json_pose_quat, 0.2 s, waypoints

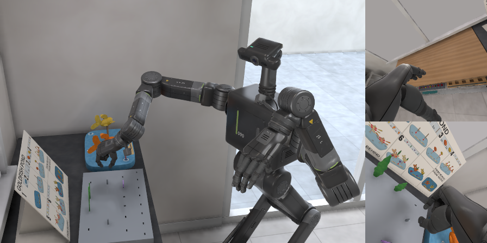R 530 -362 135, -5 -24 -97, 86 -50 8, 10, tips 15 29 124, 15 65 125, 6 43 74, -10 40 66, -22 39 60. L 455 380 482, 0 0 -100, -100 0 0, 96, tips 15 12 123, 21 -106 124, 4 -106 125, -13 -107 122, -28 -104 102. Base. Camera 1133 974 1089, -53 -71 -46, -81 59 3
{"right": {"position": [0.530, -0.362, 0.135], "rotation": [0.094, 0.863, 0.489, -0.084], "gripper": 0.010, "thumb": [0.015, 0.029, 0.124], "index": [0.015, 0.065, 0.125], "middle": [0.006, 0.043, 0.074], "ring": [-0.010, 0.040, 0.066], "little": [-0.022, 0.039, 0.060]}, "left": {"position": [0.455, 0.380, 0.482], "rotation": [0.002, 0.707, -0.707, 0.000], "gripper": 0.096, "thumb": [0.015, 0.012, 0.123], "index": [0.021, -0.106, 0.124], "middle": [0.004, -0.106, 0.125], "ring": [-0.013, -0.107, 0.122], "little": [-0.028, -0.104, 0.102]}, "base": [0.000, 0.000, 0.000]}

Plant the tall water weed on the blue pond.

{"right": {"position": [0.578, -0.324, 0.149], "rotation": [0.072, 0.866, 0.493, -0.044], "index": [0.015, 0.064, 0.125], "little": [-0.021, 0.039, 0.060]}}
